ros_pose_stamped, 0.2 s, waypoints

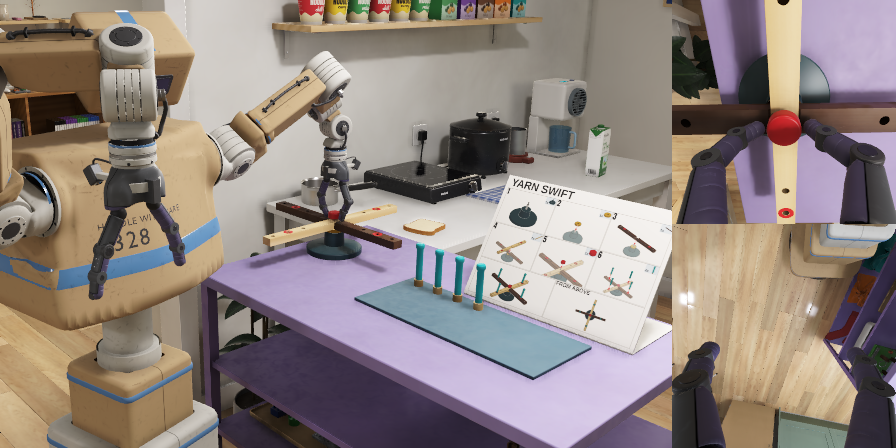R 373 -288 326, 0 0 -100, 0 100 0, 126, tips 0 -74 146, 0 74 147. L 31 700 107, 0 0 -100, 98 -21 0, 39, tips 0 28 146, 0 -28 147. Base. Camera 1128 -962 705, -52 80 -30, 83 55 1
right_pose: {position: {x: 0.3729, y: -0.2879, z: 0.3262}, orientation: {x: 0.000, y: -1.000, z: 0.000, w: 0.001}}
right_gripper: {position: 0.1261}
right_thumb: {thumb_x: 0.0000, thumb_y: -0.0744, thumb_z: 0.1461}
right_index: {index_x: 0.0000, index_y: 0.0736, index_z: 0.1467}
left_pose: {position: {x: 0.0306, y: 0.7003, z: 0.1072}, orientation: {x: -0.777, y: -0.629, z: 0.002, w: 0.000}}
left_gripper: {position: 0.0392}
left_thumb: {thumb_x: 0.0000, thumb_y: 0.0282, thumb_z: 0.1458}
left_index: {index_x: 0.0000, index_y: -0.0275, index_z: 0.1468}
base: {forward: 0.0000, left: 0.0000, turn_left: 0.000}

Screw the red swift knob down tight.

right_pose: {position: {x: 0.3730, y: -0.2880, z: 0.3262}, orientation: {x: 0.000, y: -1.000, z: 0.000, w: 0.002}}
left_pose: {position: {x: 0.0309, y: 0.7008, z: 0.1077}, orientation: {x: -0.612, y: -0.791, z: -0.001, w: 0.000}}
left_gripper: {position: 0.0394}
left_thumb: {thumb_x: 0.0000, thumb_y: 0.0281, thumb_z: 0.1458}
left_index: {index_x: 0.0000, index_y: -0.0271, index_z: 0.1467}
base: {forward: -0.0001, left: 0.0000, turn_left: 0.000}
